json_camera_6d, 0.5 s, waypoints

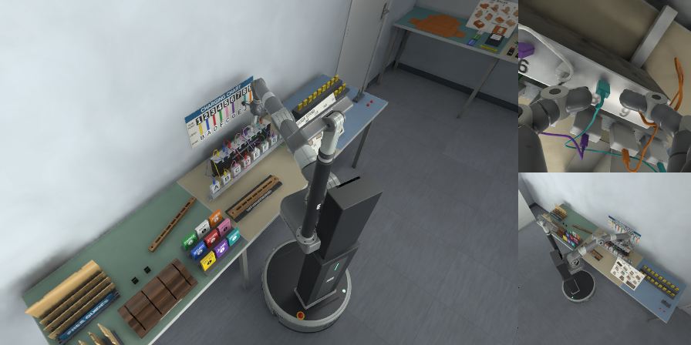R -17 -325 1954, -5 64 77, 29 -73 62, 29, tips 0 -26 161, 30 123 158, 0 26 164, -30 123 158. Base. Camera 1442, 0 -65 -76
{"arm": {"position": [-0.017, -0.325, 1.954], "rotation": [-0.957, -0.249, 0.147, 0.285, -0.728, 0.623], "gripper": 0.029, "thumb": [0.000, -0.026, 0.161], "index": [0.030, 0.123, 0.158], "middle": [0.000, 0.026, 0.164], "ring": [-0.030, 0.123, 0.158]}, "base": [0.000, 0.000, 0.000]}

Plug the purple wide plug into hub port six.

{"arm": {"position": [-0.047, -0.337, 1.889], "rotation": [-0.956, -0.251, 0.148, 0.288, -0.732, 0.617], "gripper": 0.018, "thumb": [0.000, -0.022, 0.158], "index": [0.030, 0.125, 0.156], "middle": [0.000, 0.019, 0.160], "ring": [-0.030, 0.125, 0.158]}, "base": [0.000, 0.000, 0.000]}
